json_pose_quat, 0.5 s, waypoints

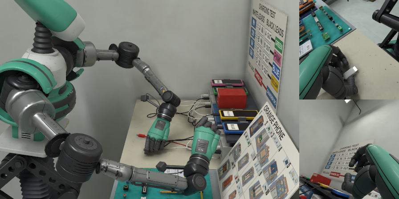R 590 -96 182, 23 95 -19, 14 16 98, 7, tips 17 31 106, 18 63 107, 6 43 74, -10 40 66, -21 39 60. L 388 85 0, -27 6 -96, 19 98 0, 16, tips 17 -25 107, 17 -69 108, 6 -44 74, -10 -40 66, -21 -39 59. Base. Camera 503 -1185 714, -8 93 -36, 100 8 -2
{"right": {"position": [0.590, -0.096, 0.182], "rotation": [0.046, 0.128, 0.759, 0.637], "gripper": 0.007, "thumb": [0.017, 0.031, 0.106], "index": [0.018, 0.063, 0.107], "middle": [0.006, 0.043, 0.074], "ring": [-0.010, 0.040, 0.066], "little": [-0.021, 0.039, 0.060]}, "left": {"position": [0.388, 0.085, 0.000], "rotation": [0.139, -0.097, -0.985, -0.016], "gripper": 0.016, "thumb": [0.017, -0.025, 0.107], "index": [0.017, -0.069, 0.108], "middle": [0.006, -0.044, 0.074], "ring": [-0.010, -0.040, 0.066], "little": [-0.021, -0.039, 0.059]}, "base": [0.000, 0.000, 0.000]}

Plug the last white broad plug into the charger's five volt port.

{"right": {"gripper": 0.008, "index": [0.017, 0.062, 0.108], "middle": [0.006, 0.043, 0.075]}, "left": {"position": [0.415, 0.085, -0.004], "rotation": [0.139, -0.096, -0.986, -0.016]}}
